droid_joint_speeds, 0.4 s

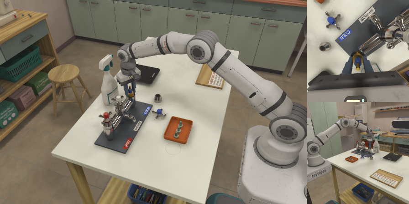R joints 11 55 60 0 64 23, 750 -132 115, 1 0 -100, 56 83 0, 30. Torso joints 580. Base. Camera 279 728 900, 28 -70 -66, -93 -36 -1

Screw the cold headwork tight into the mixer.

[0.00, 0.00, -0.01, -0.01, 0.00, 0.53, 0.81, 0.000, 0.000, 0.000, 0.000]
